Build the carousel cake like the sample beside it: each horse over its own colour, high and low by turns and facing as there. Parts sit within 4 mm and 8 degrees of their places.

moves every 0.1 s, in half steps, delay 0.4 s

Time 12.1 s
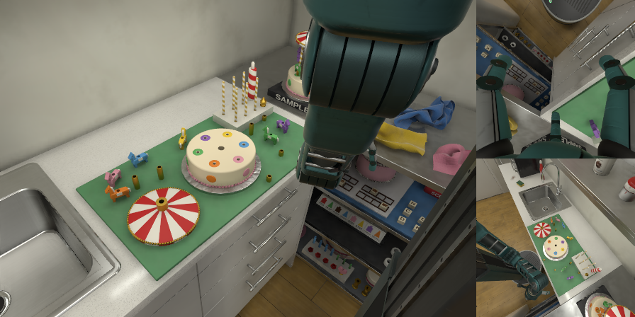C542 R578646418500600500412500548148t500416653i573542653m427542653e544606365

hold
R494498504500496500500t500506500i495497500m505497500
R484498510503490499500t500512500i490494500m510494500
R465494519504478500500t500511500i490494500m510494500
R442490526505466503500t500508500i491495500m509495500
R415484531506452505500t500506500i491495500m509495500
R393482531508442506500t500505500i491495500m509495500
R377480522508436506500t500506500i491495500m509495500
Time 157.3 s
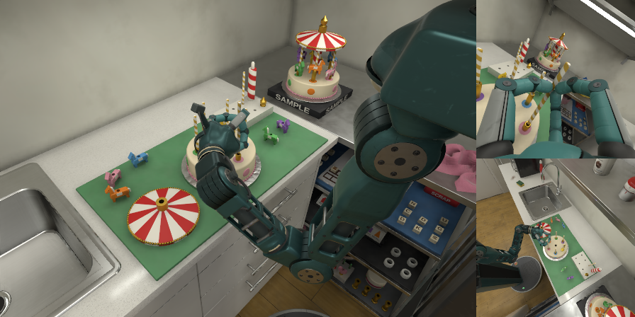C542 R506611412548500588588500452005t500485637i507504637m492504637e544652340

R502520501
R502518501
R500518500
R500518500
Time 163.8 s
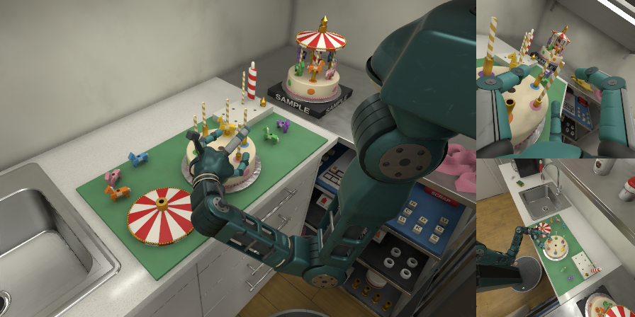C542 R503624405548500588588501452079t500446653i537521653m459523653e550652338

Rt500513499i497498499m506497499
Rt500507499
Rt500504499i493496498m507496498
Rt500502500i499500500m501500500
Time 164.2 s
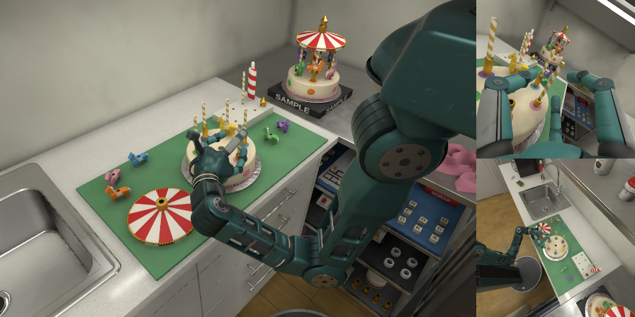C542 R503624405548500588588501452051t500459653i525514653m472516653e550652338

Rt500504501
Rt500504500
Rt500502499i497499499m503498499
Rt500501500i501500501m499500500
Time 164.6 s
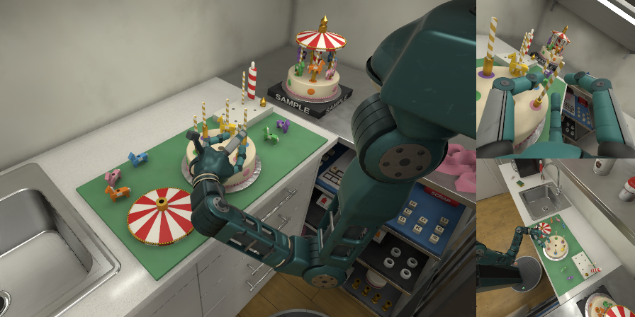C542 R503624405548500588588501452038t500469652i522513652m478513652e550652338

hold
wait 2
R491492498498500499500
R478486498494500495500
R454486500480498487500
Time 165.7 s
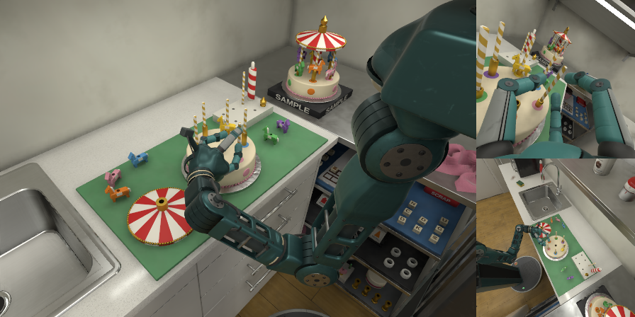C542 R498622405548503588588494453036t500473653i523513653m477513652e543652339

R429510500487430449500
R436510500495432445500
R439510500502434440500
R444510499506438438500
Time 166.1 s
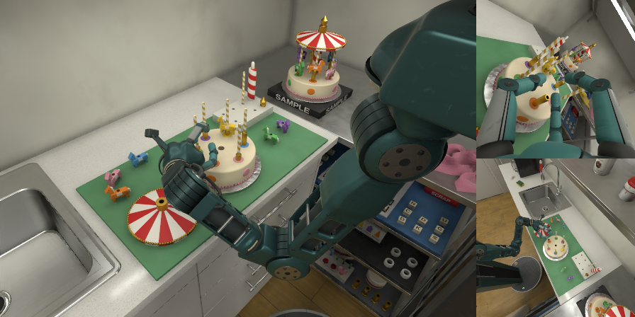C542 R481623404531517594591465477036t500473653i523513653m477513652e530648340

R449510500510440436500
R450508502512442436500
R450508502518442435500
R450508502522442436500
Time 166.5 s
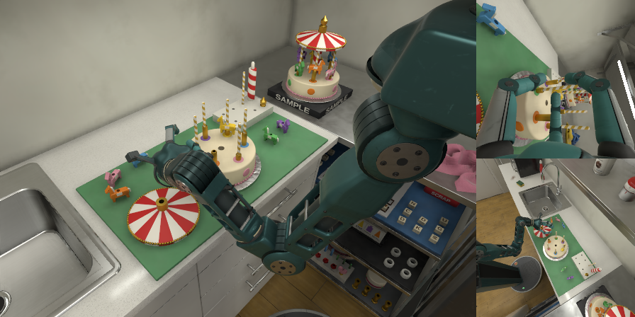C542 R464625404487521597567430524036t500473653i523513653m477513652e529648343

R452510500527442440500
R453508501532440444500
R453510501537440447500
R453512501541440448500
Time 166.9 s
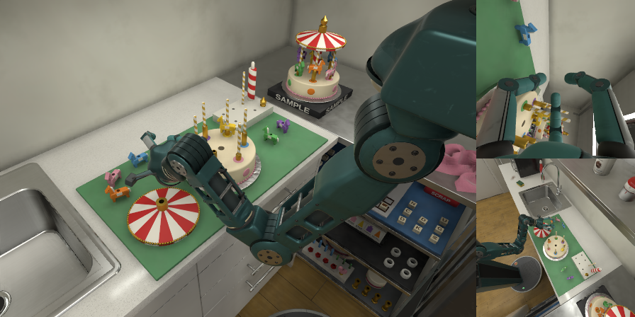C542 R455627404462525589523409535036t500473653i523513653m477513652e523645347

R452514503546440452500
R452514503548440456500
R453516501548440459500
R456516501546438458500
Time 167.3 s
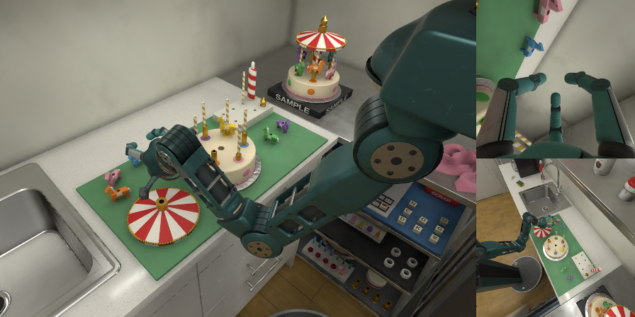C542 R444629404439529574472405514036t500473653i523513653m477513652e518642350

R456518501537440453500
R458520502527444447500
R462518503504454437500
R469516504486466428500
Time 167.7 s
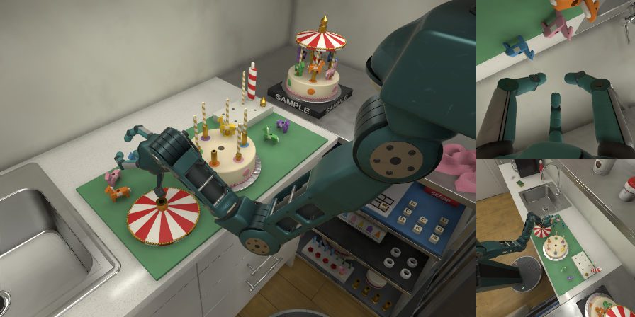C542 R434632404422531553447422468036t500473653i523513653m477513652e518642351

R475512503475476429500
R479514501472482435500
R484516500473488443500
R489516501477492451500
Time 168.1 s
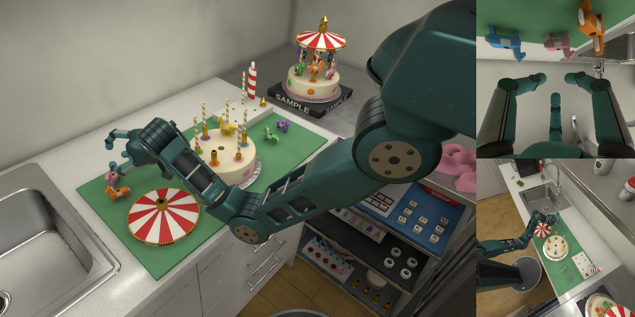C542 R424637404421555526446455429036t500473653i523513653m477513652e510636356

R493516502481496462500
R497512500488498473500
R500510500492500484500
R501506498496500492500
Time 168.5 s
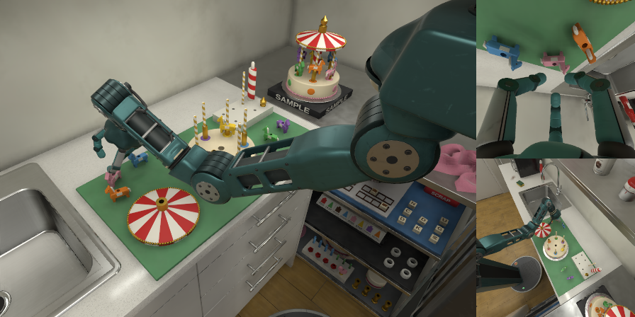C542 R420641404452588503438469428036t500473653i523513653m477513652e491614365

hold
R500502500
hold
hold
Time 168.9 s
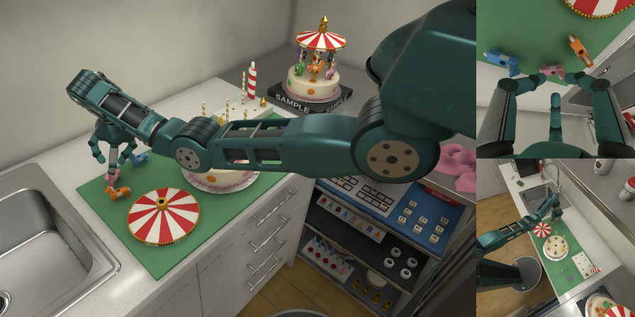C542 R420643403472596493434476429036t500473653i523513653m477513652e484597369

R500502500
R500512500
R500526500
R500542500498498499500
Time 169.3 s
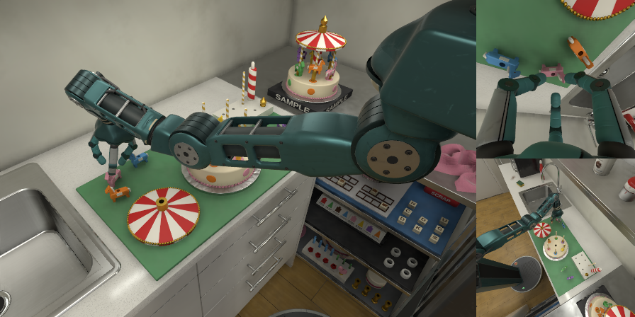C542 R420644403473596493434476429036t500473653i523513653m477513652e483596369

R502552501t500503500i497498500m502499500
R502542501t500505500i495497500m504498500
R500526500t500505500
R500510500t500505500i495497500m504498500
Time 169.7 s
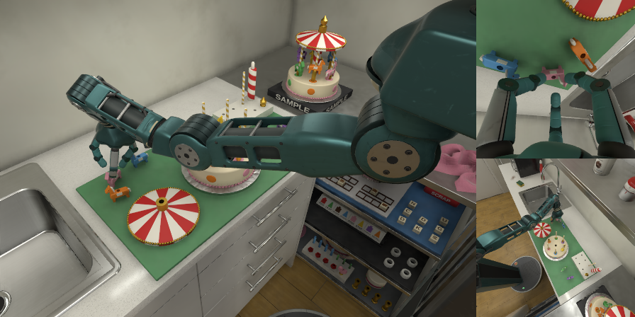C542 R420646403473596493434476429036t500473653i523513653m477513652e484597369

Rt500505500i495497500m504498500
Rt500505500i495497500m501499500
Rt500506500i494497500m499500500
Rt500506499i494496499
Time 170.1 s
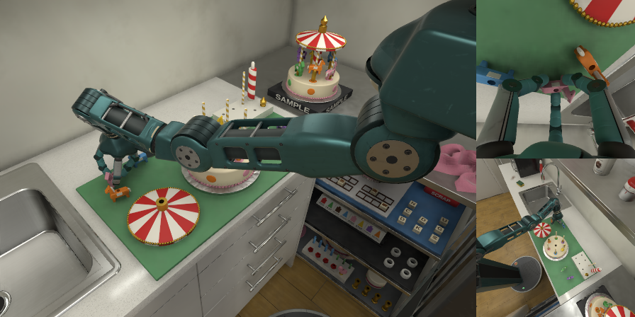C542 R420655403474596492434476429028t500478653i519511653m480512652e484598369

Rt500506499i493496499
Rt500506500i494496499
Rt500505500i494497499
Rt500505500i494496499
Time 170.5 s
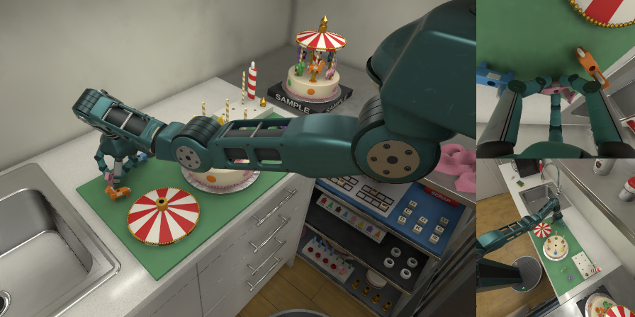C542 R420655403474596492434476429020t500484653i514508654m480512653e484598369

Rt500505499i496498499
Rt500504498i494497496m507496497
Rt500505496i492495494m510494495
Rm510494496
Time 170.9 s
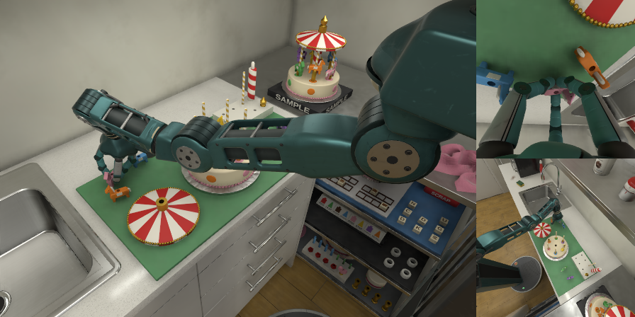C542 R420655403474596492434476429014t500490653i508505654m478513654e484598369

Rt500506497i492495495m510494496
hold
hold
hold
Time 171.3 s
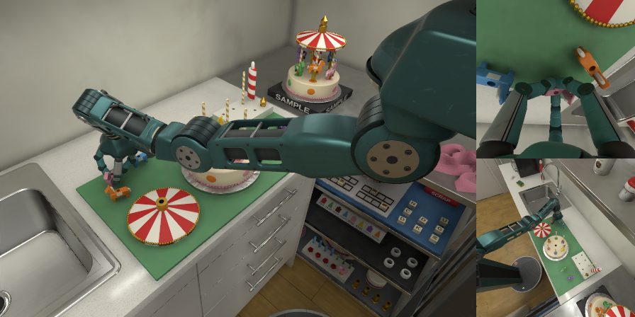C542 R420655403474596492434476429010t500492652i507504653m478513653e484598369

hold
R500490500e498492499
R500476500e498478499
R500458500e498464499
R500446500e500458500
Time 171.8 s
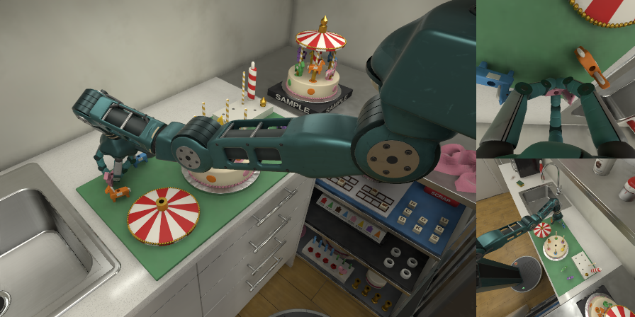C542 R420655403474596492434476429010t500492652i507504652m478512653e484598369

R500452500e500460500
R500460500e501462498
R500464500e501462498
R500462500e501462498
